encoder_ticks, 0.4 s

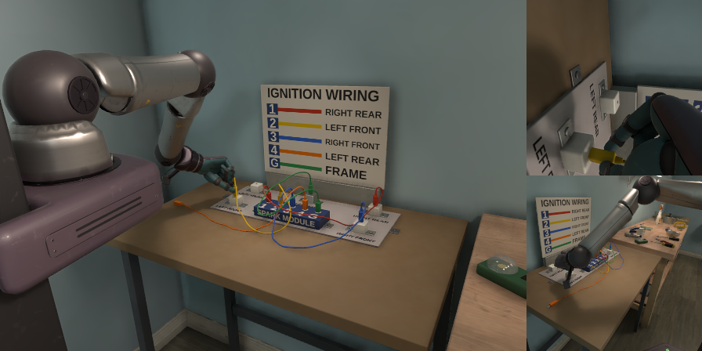R joints -4 91 43 62 51 -71 -112, 697 122 62, 14 -72 -68, 99 15 4, 1, tips 14 35 124, 17 58 126, 7 45 62, -10 43 56, -22 42 51. Torso joints 880. Base. Camera -294 -489 503, 84 43 -33, 44 -90 -5
2005,3083,2536,2756,2625,1239,777,1,14,35,124,17,58,126,7,45,62,-10,43,56,-22,42,51,880,0,0,2048

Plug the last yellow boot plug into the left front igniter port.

2005,3083,2536,2755,2628,1238,775,16,15,22,124,16,73,125,7,45,64,-10,43,58,-22,41,52,880,0,0,2048
